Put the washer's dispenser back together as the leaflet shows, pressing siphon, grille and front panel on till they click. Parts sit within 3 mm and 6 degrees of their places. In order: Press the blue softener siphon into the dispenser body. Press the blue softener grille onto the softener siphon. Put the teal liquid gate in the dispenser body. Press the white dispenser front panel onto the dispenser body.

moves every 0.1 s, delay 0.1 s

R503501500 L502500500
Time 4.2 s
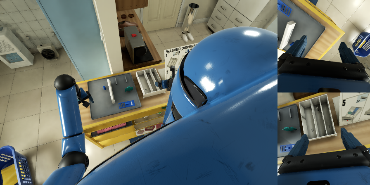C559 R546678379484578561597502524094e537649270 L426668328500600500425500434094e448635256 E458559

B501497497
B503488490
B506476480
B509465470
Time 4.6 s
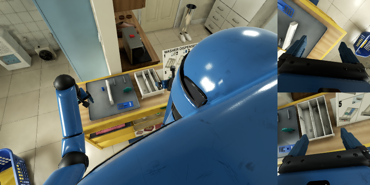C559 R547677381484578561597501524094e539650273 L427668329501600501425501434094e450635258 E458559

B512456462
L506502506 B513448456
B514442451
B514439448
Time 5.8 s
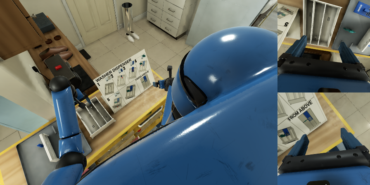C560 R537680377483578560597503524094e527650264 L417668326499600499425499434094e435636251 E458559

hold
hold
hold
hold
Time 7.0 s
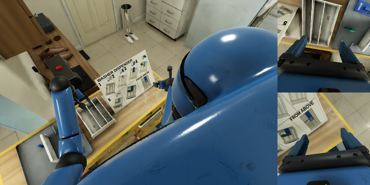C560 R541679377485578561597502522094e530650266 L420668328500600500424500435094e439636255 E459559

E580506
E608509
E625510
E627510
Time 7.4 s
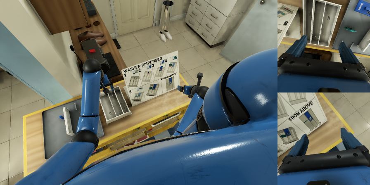C561 R587679356506578562599502489094e540649254 L457668350500600500407500464094e450636274 E479561

E614509
E587507
E551504
hold
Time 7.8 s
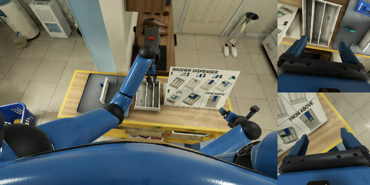C563 R635678300535578552582502443094e545649234 L518667357500600500401500513094e475635294 E507563

hold
hold
R500501500
hold
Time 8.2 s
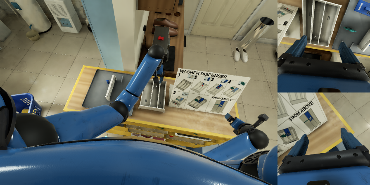C564 R637678297536578551580502441094e545649233 L521667357500600500401500516094e477635295 E509563

hold
L492503504505496499460
L483506508510492497460
L475508512514488496460
L468509515516485495500
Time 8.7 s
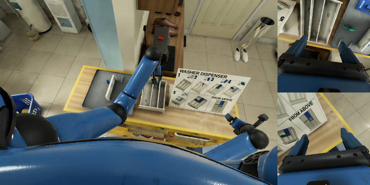C564 R637678297536578551580502441094e545649232 L517668359502600507400501510094e474638291 E509563

L463510516516484493500
L461511517515483493460
L458513518513481493460
L455514518511480494460
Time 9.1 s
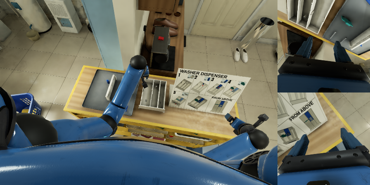C564 R637678297536578551580502441094e546649233 L502672366507595531402511486055e463644281 E509563

L452515518508479495500
L450516518505478497500
L449517517502478500500
L449518516500477502500
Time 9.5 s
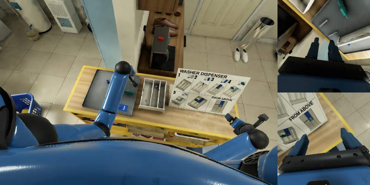C564 R637678297536578551580502441094e545649233 L478679375500590545414522454016e455647275 E509563

L450518515499477505500
L452518513497478509500
L455519512497478511500
L458521511497479513500
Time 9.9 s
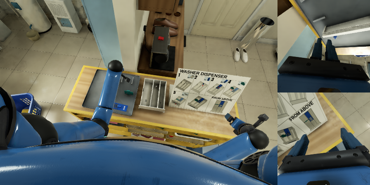C564 R637678297536578551580502441094e545649233 L456687381477589538433514427015e454645282 E509563

L461528510498481514500
L467534508499484513500
L480535504499491508500
L493531502499496504500
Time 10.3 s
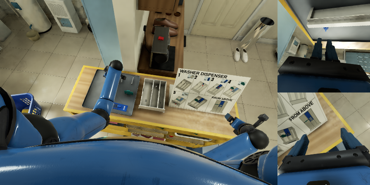C564 R637678297536578551580502441094e545649233 L441698385454584528451502413015e455642290 E509563

L499519500
L501506500
hold
hold
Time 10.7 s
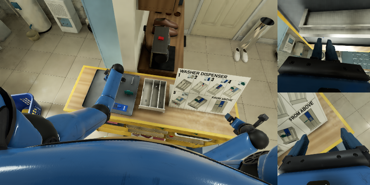C564 R637678297536578551580502441094e545649232 L439706385450583525455500411015e456640294 E509563

hold
hold
L500503501
L501503501
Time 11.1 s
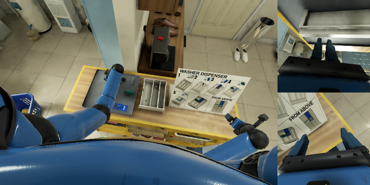C564 R637678297536578551580502441094e545649233 L440707385450583525455500411015e456640294 E509563

hold
hold
hold
L503489499501501499540
L506477498502501498540
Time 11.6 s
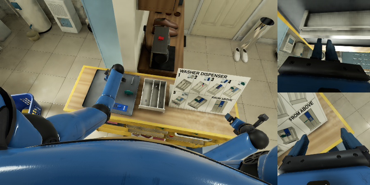C564 R637678297536578551580502441094e545649233 L440706385450583526454500411015e456641293 E509563

L509467495502501497540
L512460494501501497540
L513457493500500500539
L512458494499499502500
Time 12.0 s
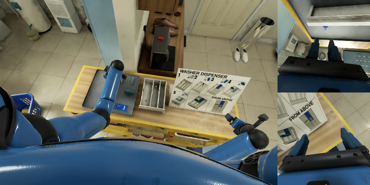C564 R637678297536578551580502441094e546649233 L444690383454584529453504412042e456643288 E509563

L510465495498499503500
L507473496498499503500
L503485498498499502500
hold
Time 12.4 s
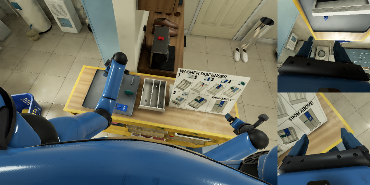C564 R637678297536578551580502441094e545649233 L448676381451583527454501411060e458642289 E509563

hold
hold
L497513502501498499460
L494526504502496497460
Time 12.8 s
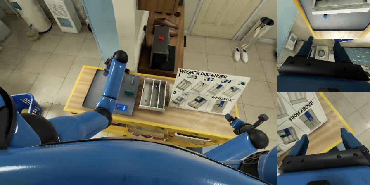C564 R637678297536578551580502441094e546649233 L448675381450583526454500411060e458642290 E509563

L491537506502495497460
L489544507502494497500
L488546507501493499500
L488544506499493501470
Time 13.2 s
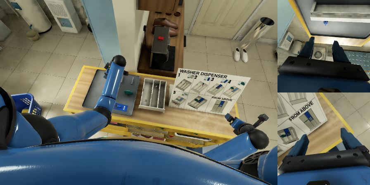C564 R637678297536578551580502441094e545649233 L444692384451584523463504407038e457641293 E509563

L489538505498494502500
L492529504498495503500
L496516502499497502500
hold
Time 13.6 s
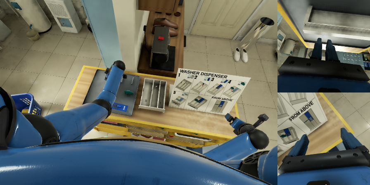C564 R637678297536578551580502441094e545649233 L440706385447583517471500404016e457637300 E509563

hold
hold
hold
hold
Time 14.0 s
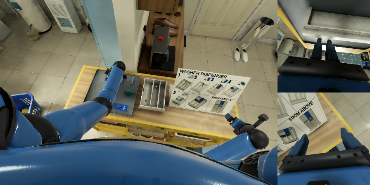C564 R637678297536578551580502441094e545649233 L439707386446583516471500404016e458636301 E509563

hold
L498507503
L495511505
L494510504
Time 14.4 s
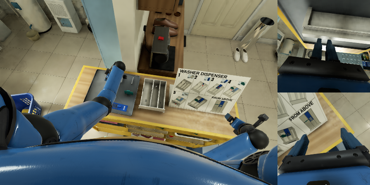C564 R637678297536578551580502441094e545649233 L439709386446583516471500404016e457635303 E509563

L496509502
L498506501
L499502501
hold
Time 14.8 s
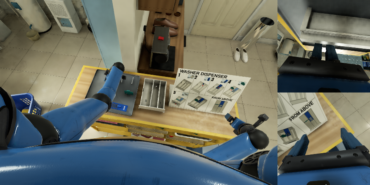C564 R637678297536578551580502441094e546649233 L437711387446583516471500404016e457634305 E509563

L500501500500500499484
hold
hold
hold
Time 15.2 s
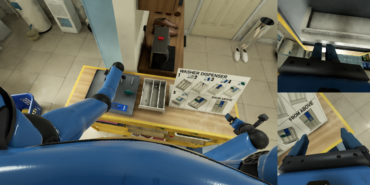C564 R637678297536578551580502441094e545649233 L437711387447583516471500404009e457634304 E509563

hold
hold
hold
hold
L500491500
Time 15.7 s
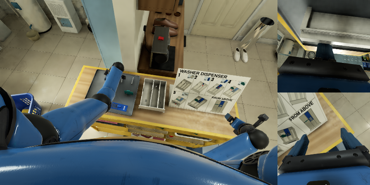C564 R637678297536578551580502441094e545649233 L437711387447583516471500404003e457634304 E509563

L500479501
L501468500500501501500
L504461499500502501500
L516461498500506500500
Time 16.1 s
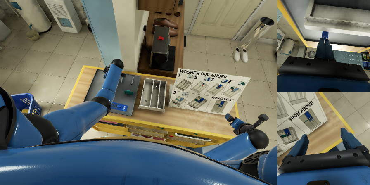C564 R637678297536578551580502441094e546649232 L438700387447583517470500405003e456637299 E509563

L528465498500512500500
L536477497500516501500
L540488497499517501500
L542495497500518500500
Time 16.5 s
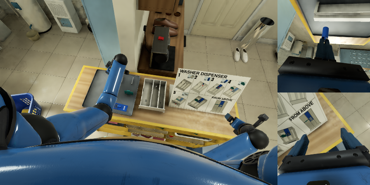C564 R637678297536578551580502441094e545649233 L450687386451583527452500412003e460640292 E509563

L542499497500518500500
L542501496500518500500
L543502496500518500500
L542503496500518499500
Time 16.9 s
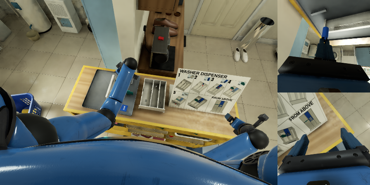C564 R637678297536578551580502441094e545649233 L467685384458583538432500426003e462642288 E509563

L542504496500518499500
L543505496500519500500
L543505496500519500500
L543505495500518500500
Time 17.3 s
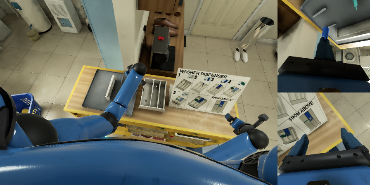C564 R637678297536578551580502441094e545649233 L488687382472583549413500451003e466643284 E509563

L543505495500518500500
L543506495500518499500
L542506495500518499500
L542506495500518500500
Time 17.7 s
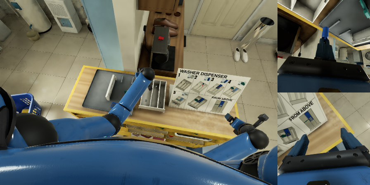C564 R637678297536578551580502441094e545649233 L505689380485583554404500474003e469643283 E509563

L543507495500518500500
L544508494500518499500
L541510494500518499500
L533513495500515500500
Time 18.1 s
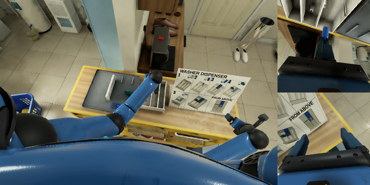C564 R637678297536578551580502441094e545649233 L524691378500583556400500501003e473641283 E509563

L523515497500510500500
L512510498500505499500
hold
L500501500
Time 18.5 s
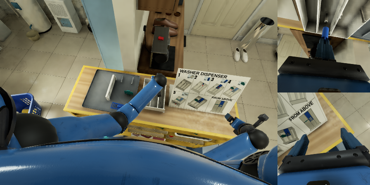C564 R637678297536578551580502441094e545649233 L535696376510583555402500517003e476640284 E509563

hold
L500503500
L500509499499500501500
L499516498
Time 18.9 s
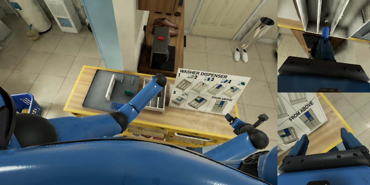C564 R637678297536578551580502441094e545649233 L535697376510583555402500517003e477640285 E509563

L499516499
L500512500
L500507501
L500504501
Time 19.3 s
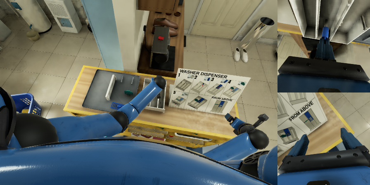C564 R637678297536578551580502441094e545649233 L535702376509583555402500517003e477639285 E509563

L500503502
L500504502
L500505501
L500506500
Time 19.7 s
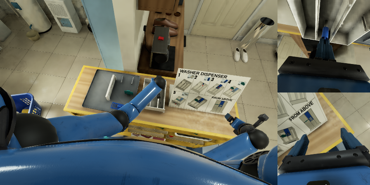C564 R637678297536578551580502441094e545649233 L535704376509583555402500517003e478639286 E509563

L500505500
hold
hold
hold
L500509499
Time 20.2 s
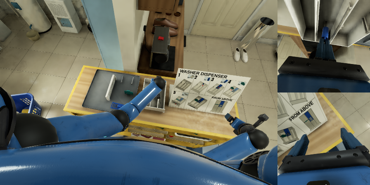C564 R637678297536578551580502441094e545649233 L535705376509583555402500517003e478639286 E509563

L500516499
L500516500
L500513500
L500511500
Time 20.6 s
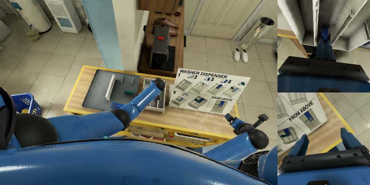C564 R637678297536578551580502441094e545649233 L535710376509583555402500517003e479638288 E509563

L500512499
L499513499
hold
hold
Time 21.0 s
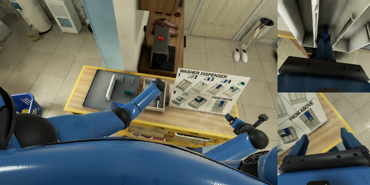C563 R637678297536578551580502441094e546649234 L536711377510582556402500517003e480637289 E509563

L499507499499500500511
L499503499
L500502499
hold
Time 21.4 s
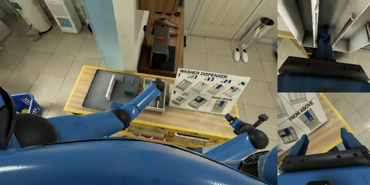C564 R637678297536578551580502441094e545649232 L535711376510583555402500517009e479638287 E509563

hold
hold
hold
hold
